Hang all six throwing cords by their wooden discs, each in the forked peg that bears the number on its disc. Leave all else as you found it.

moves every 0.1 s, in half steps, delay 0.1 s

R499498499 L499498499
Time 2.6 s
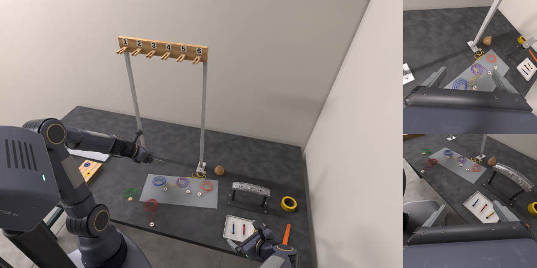C540 R545711358467565569583486554110e519628273 L455710449568566531558476422110e388616382

R499496499 L499496499
R499488499e500490500 L499488499e501490501
R499476499e501478501 L499476499e500476503
R499466499e501466501 L499466499e500464503
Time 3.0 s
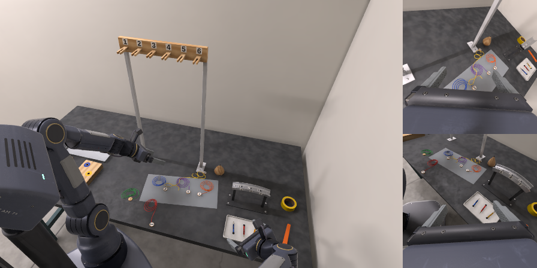C540 R545708358467565569583486554110e518626273 L455707449568566531558476422110e388614382

R499458499e500460500 L500456497e500460500
R499448499e497456500 L499448499e498456493
R499446499e496456499 L499446499e498456493
R499452499e499456499 L499452499e499458499
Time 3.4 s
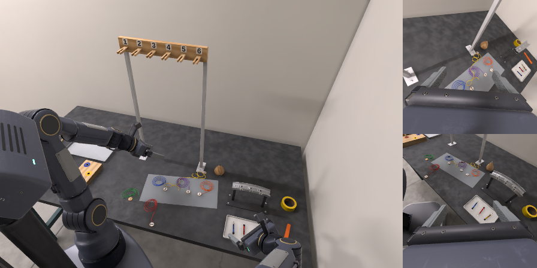C540 R545698358467565569583486554110e518616273 L455697449568566531558476422110e388605380

R499456499e500458500 L500456500e499458501
R499460499e501460501 L500460500e502458504
R499458499e501460501 L497460500e501458501
R499456499e500458500 L497456497e500458500
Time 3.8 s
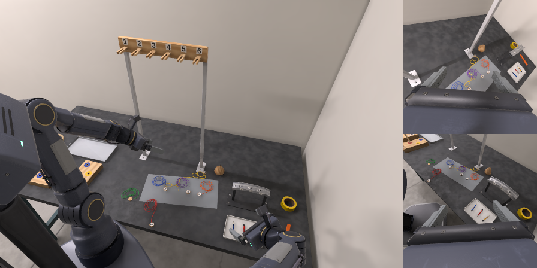C540 R545689358467565569583486554110e518607273 L455688449568566531558476422110e388596381

R499456499e501458501 L499456499e500458500
R499458499e501460501 L499458499e501458501
R500456500e501458501 L499456499e500458500
R499456499e500458500 L499454499e499458499
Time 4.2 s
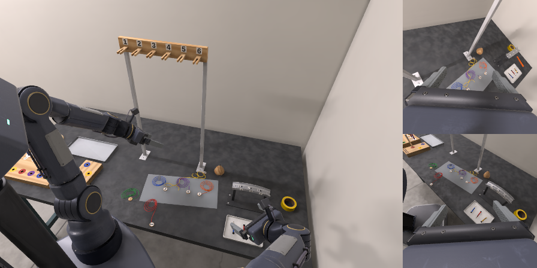C540 R545680358467565569583486554110e518598273 L455679449568566531558476422110e388587380

R499460499e501460501 L499458499e500460503
R499456499e500458500 L499458499e501458501
R499460499e503460500 L500460497e500460503
R499458499e500458500 L499458499e500458500
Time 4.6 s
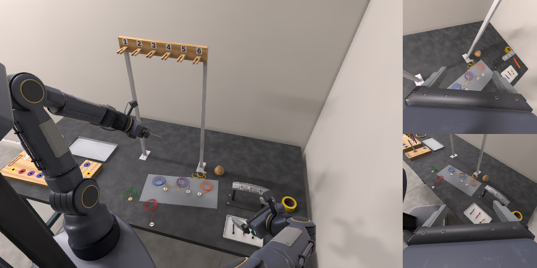C540 R545672358467565569583486554110e518590273 L455671449568566531558476422110e388578380

R499456499e500458500 L499456499e501458501
R499456499e500458500 L497458500e501458501
R499462499e503460500 L499462499e502460504
R499470499e507464501 L499470499e503462511
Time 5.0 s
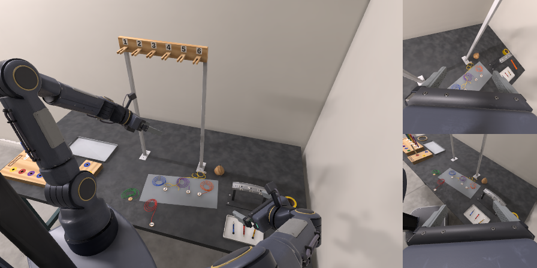C540 R545663358467565569583486554110e518581273 L455662449568566531558476422110e388569381

R499480499e506476503 L499480499e502472510
hold
hold
hold
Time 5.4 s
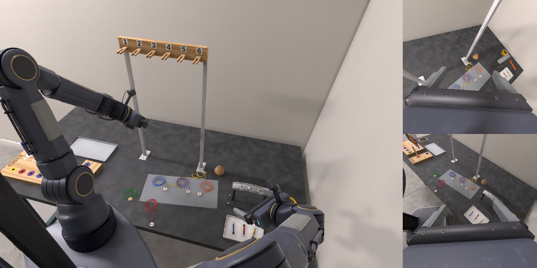C540 R545661358467565569583486554110e519578273 L455660449568566531558476422110e388565382

hold
hold
R493488504506500503500 L515510490500500503460
R489476512513498507500 L532524481502500504460
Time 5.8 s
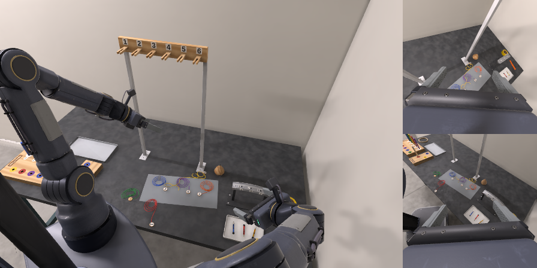C540 R544660359466563570583486553110e519578273 L456660448568567531558477422110e389566382

R484466517517498511500 L546536475502500507460
R482458522522498512500 L552540472500502508500
R484460517520498511500 L546538472499502510500
R488470510514498508500 L533528479500500508460
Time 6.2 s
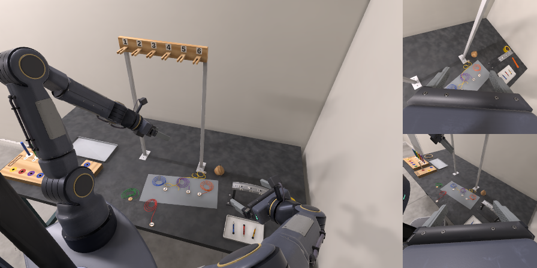C540 R541652363461550577584485553110e519578271 L467669443564571530559480422080e392568390

R490474507510500507500 L526524484502500507460
R490476507510500507500 L526524484502502507467
R489474509513498507500 L528526482499502507500e533506523
R490472507513498507500 L529530481500502508500e554500515
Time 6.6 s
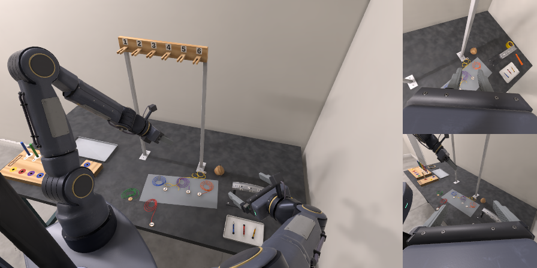C540 R539647365458542580584485552110e520579270 L472674440560574530560484421033e396569396

R492472506513498507500 L532530481500502508500
R492470506514498508500 L531530482502502510500
R490468507514498508500 L531534482502502510500
R489456509519498512500 L542548476500502514500
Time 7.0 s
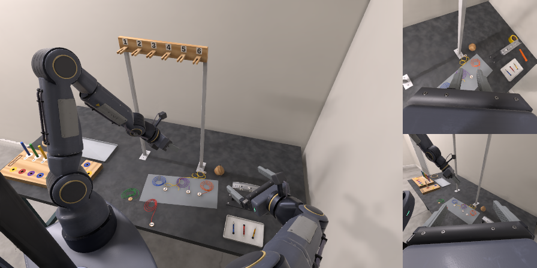C540 R538641367455531583584484552110e520579270 L480682436555578529559489420033e413569397

R486444509524498515500 L552562472500504517500
R489440506527498515500 L556572470501504520500e649530473
R487436505527498515500 L553580470501504520500e648544466
R490436502527498515500 L547582473499504518500e627554474
